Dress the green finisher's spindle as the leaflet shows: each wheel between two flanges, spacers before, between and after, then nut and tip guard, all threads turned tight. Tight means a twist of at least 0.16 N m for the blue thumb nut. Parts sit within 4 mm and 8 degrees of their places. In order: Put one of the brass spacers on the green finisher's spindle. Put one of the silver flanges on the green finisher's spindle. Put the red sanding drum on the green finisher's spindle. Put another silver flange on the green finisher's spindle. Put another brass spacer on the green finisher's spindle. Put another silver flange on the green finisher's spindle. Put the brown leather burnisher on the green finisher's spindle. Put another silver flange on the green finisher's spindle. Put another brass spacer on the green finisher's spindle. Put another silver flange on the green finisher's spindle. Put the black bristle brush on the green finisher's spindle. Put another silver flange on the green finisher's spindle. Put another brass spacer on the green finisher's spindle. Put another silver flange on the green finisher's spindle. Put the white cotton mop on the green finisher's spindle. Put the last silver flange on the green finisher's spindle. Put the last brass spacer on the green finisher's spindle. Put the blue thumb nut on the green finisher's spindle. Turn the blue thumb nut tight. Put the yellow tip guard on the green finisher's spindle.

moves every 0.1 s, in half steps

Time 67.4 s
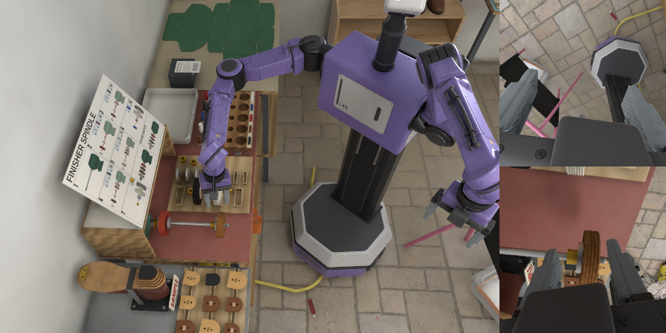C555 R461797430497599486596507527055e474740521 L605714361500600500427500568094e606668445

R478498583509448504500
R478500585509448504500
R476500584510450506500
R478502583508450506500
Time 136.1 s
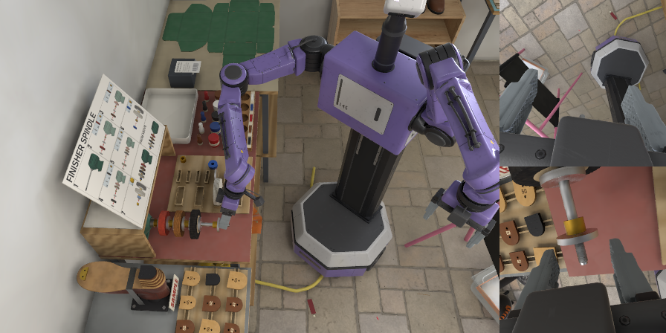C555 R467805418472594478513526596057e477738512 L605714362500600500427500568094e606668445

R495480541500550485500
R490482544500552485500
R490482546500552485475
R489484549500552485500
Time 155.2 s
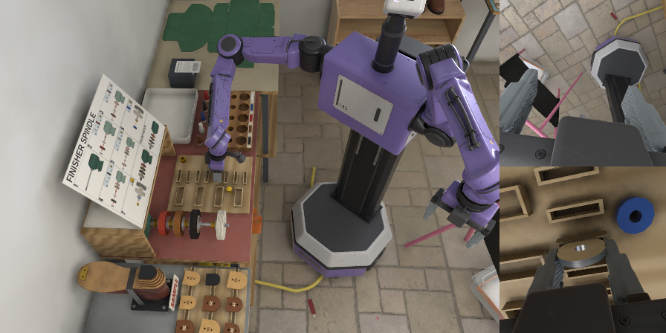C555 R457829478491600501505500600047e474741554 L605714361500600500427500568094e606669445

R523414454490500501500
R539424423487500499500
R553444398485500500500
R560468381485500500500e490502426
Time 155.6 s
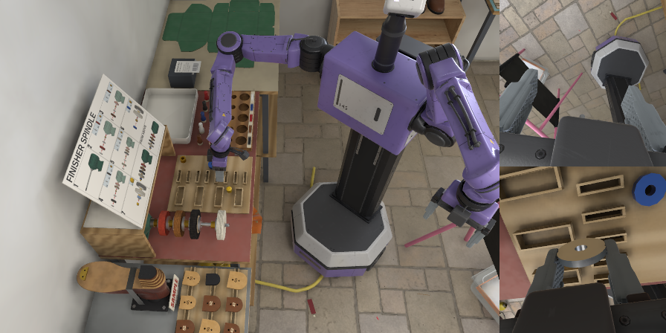C555 R462816468491599494505506600047e473738552 L605714362500600500427501568094e606669445

R563480375486500502500e493514415
R566488373485500500500e497518407
R566490373485500500500
R566492372484500500500
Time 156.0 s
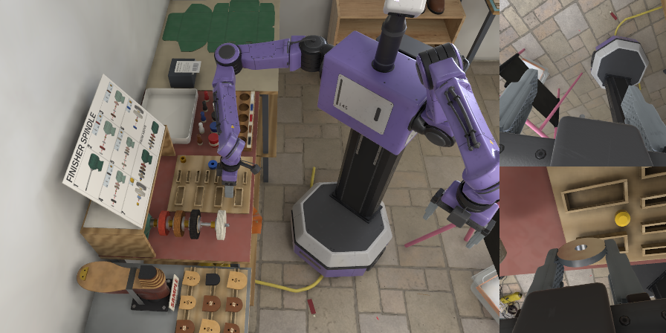C555 R471813449491599487505513599047e472740537 L605714361501600500427500568094e606668445

R558492367484500500500
R549494364484500502500
R539494365486500502500
R524496377486500502500
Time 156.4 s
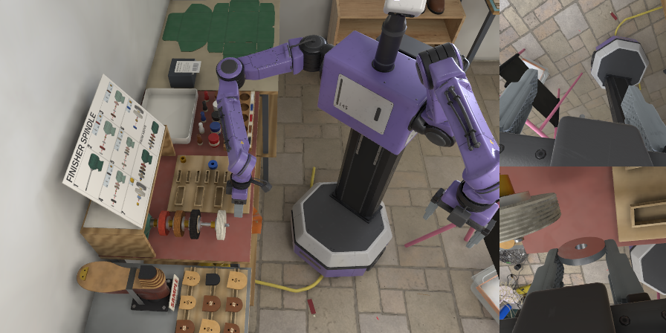C555 R479812428490597480505521598047e475741520 L605714361501600500427501568094e606668445

R512496395488500501500
R503498431
hold
hold
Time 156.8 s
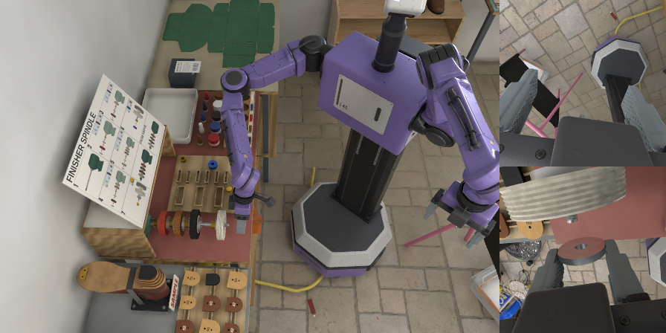C555 R481812414490596475505525597047e479743510 L605715361500600500427500568094e606668445

hold
hold
hold
R480498502499500504500
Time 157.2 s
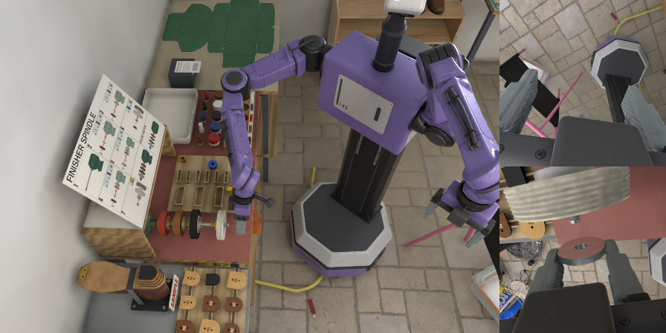C555 R481812414490596475505526596047e479743510 L605714362500600500427500568094e606668445

R459496503501500510500
R449496504499500511500
R451498503500500508500
R453500503
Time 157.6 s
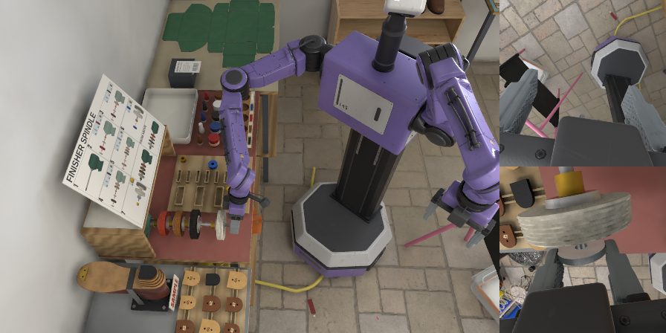C555 R475811414485596475504526596047e478742510 L605714361500600500427500568094e606668445

R451502503
R449502504
R449502504
R461502503
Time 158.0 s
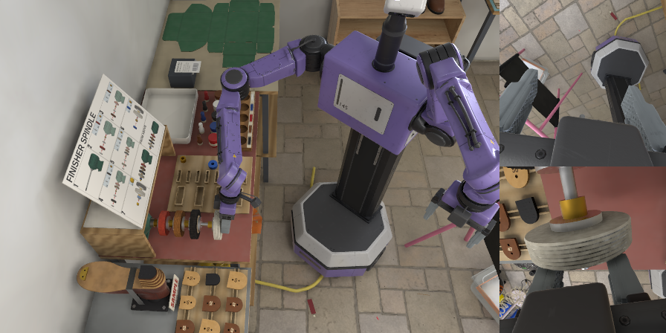C555 R467811415484596475504526596047e478742511 L605714362500600500427500568094e606668445

hold
hold
hold
hold
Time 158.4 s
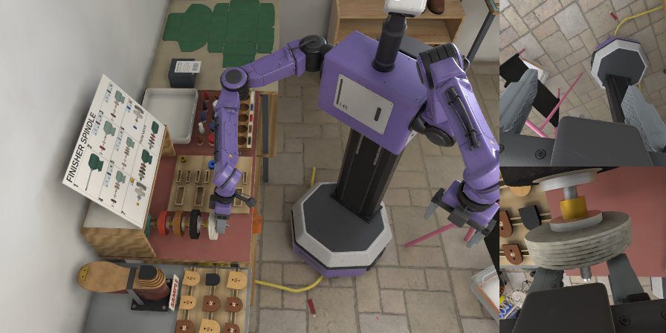C555 R464811415484595475504526596047e478742511 L605714362500600500427500568094e606668445

R498502501500500500510
hold
hold
hold
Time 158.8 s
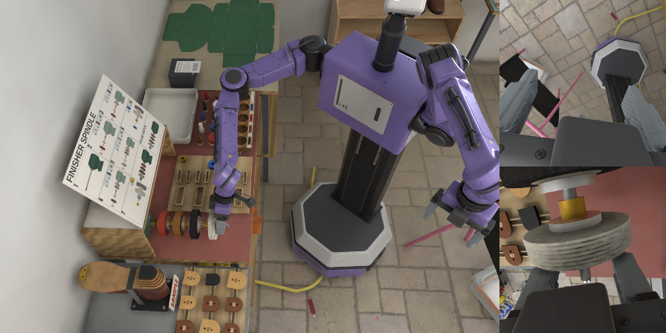C555 R464812415484595475504526596057e478742511 L605714361501600500427500568094e606669445

R502494501
R512474505e496496507
R520448513
R522416527503496503500
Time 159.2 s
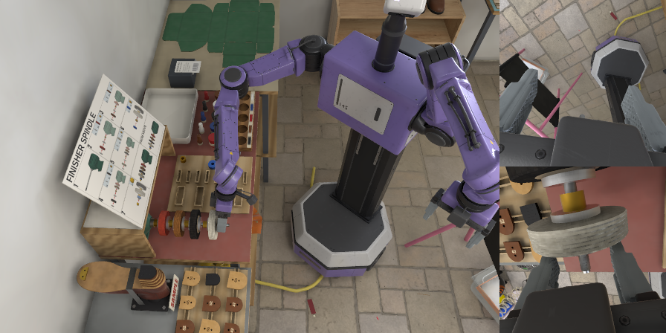C555 R466807416484595475504526596057e477741512 L605714361500600500427500568094e606668445

R517396545505494505500
R494398568508492508500
R468418588510492507474
R446456604511492509500
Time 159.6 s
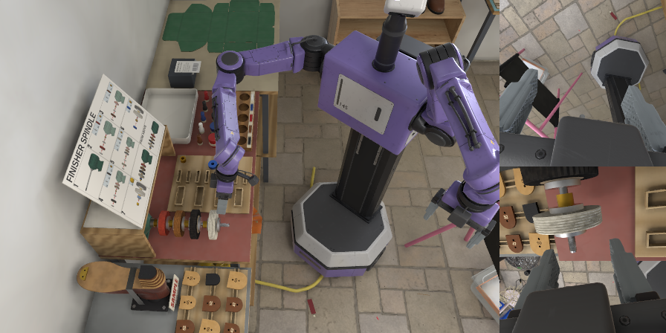C555 R465792426481596477499523597043e474733520 L605714361500600500427500568094e606668445

R432492614511492509500
R428522620510492507500
R426540620510492507500e492512598
R426548620510492507500e497518594
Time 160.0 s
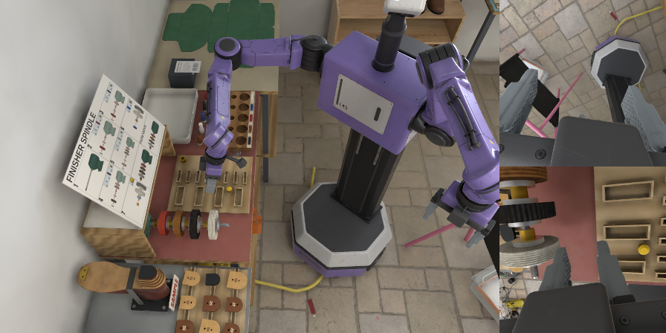C555 R455794442478596481494518598031e472731536 L605714362500600500427500568094e606668445

R428552620510492507500e502518589
R427550618511492509500e506518588
R427550618511492509500
R427552618511492509500
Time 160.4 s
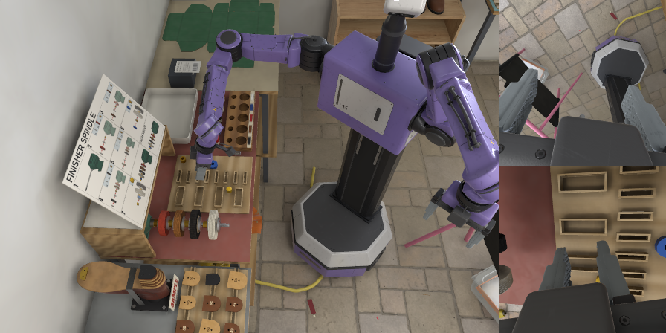C555 R442803463474595486488512599031e473734550 L605714361500600500427500568094e606669445

R429552617510492507500
R429552617508492508500
R429550617508492508500
R427550618508492508500
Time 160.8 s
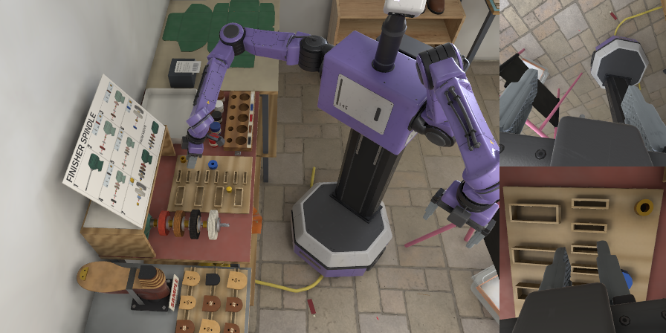C555 R431811482471595489483506598031e476736562 L605714361500600500427500568094e606669445

R428550616508494508500
R435546603508494508500
R447536585508494506500
R466524555505496505500
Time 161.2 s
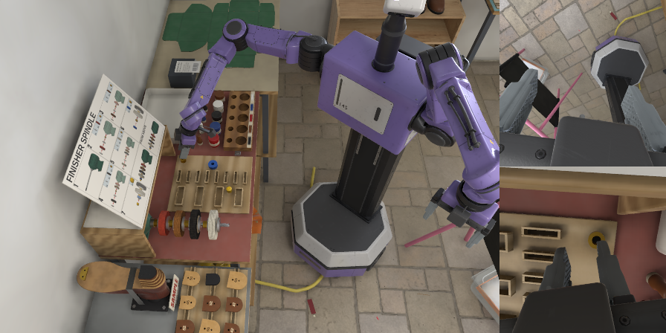C555 R421818498468594492479501598031e479737569 L605714362500600500427500568094e606669445

R481512530
hold
hold
hold
hold
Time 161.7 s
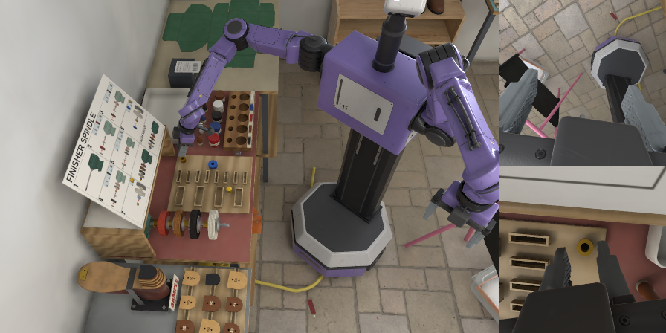C555 R420819500467594493479500598031e480737571 L605714361500600500427500568094e606669445

R500514500
R502532499
R502550499
R502560499
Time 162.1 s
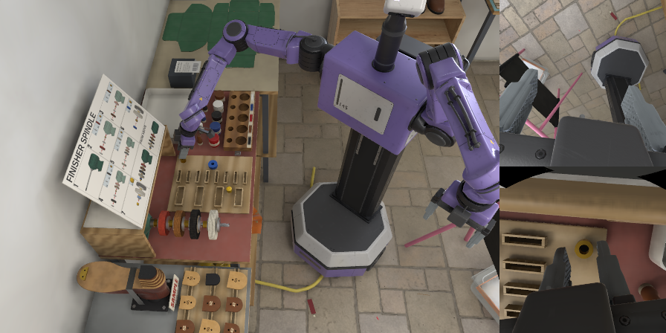C555 R420824500467594493479500598031e479738569 L605714362500600500427500568094e606669445

R499560498
R500556500
R500538500
hold
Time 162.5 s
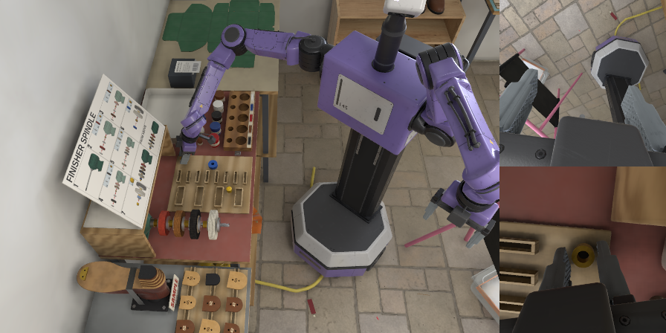C555 R420832500467594493479500598031e478740566 L605714361500600500427500568094e606669445

hold
R500502500501500502479
hold
hold
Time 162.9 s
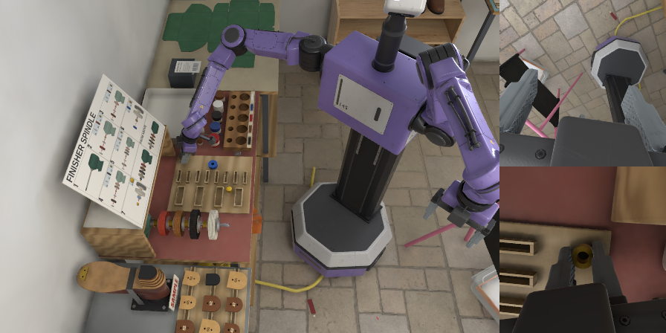C555 R420833500466594493479500598022e478740566 L605714362500600500427500568094e606669445

hold
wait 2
R504478499
R508456498502498501500
R518442484510492512500
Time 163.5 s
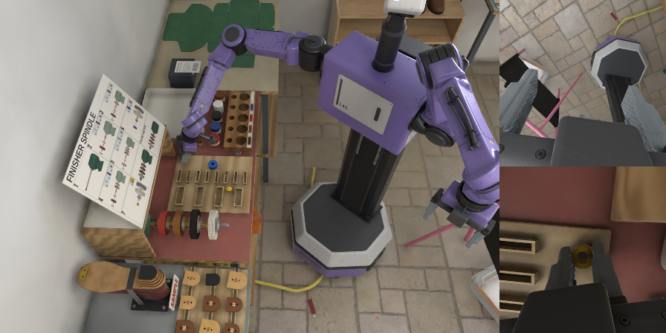C555 R420831500466594493479500598022e478739567 L605714361501600500427500568094e606669445

R530444473517484522500e505494509
R541456455523478529500
R549468445526476532500
R554476433526476534500
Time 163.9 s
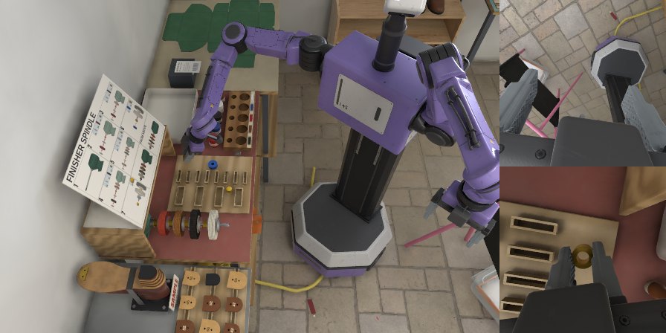C555 R426823495455589499470486595022e478738566 L605714362500600500427500568094e606668445

R557482430526474534500
R561486427527474536500
R564488426526474534500
R564488424527476536500
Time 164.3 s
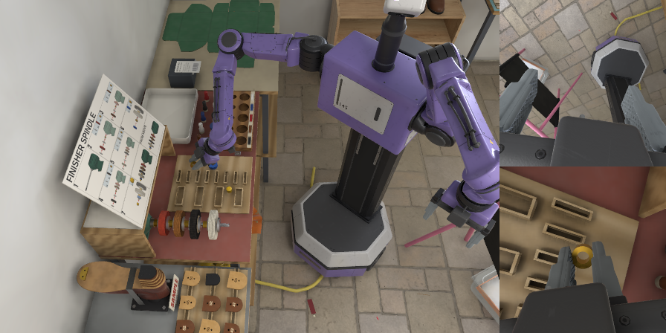C555 R435821483439579504462467586022e474738555 L605714362501600500427501568094e606668445

R565486422526476534500
R565488422526474534500e492496382
R565486422526474534500e500498380
R566486423527474536500e508496373
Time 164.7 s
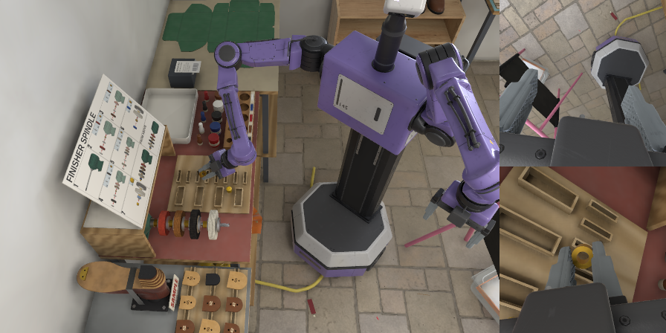C555 R445819471425565505459447574022e472737538 L605714361501600500427501568094e606669445

R566486423527474536500e519494366
R565486422527474536500e530492361
R567486421526476534500e540494362
R567486419526476534500e550494368
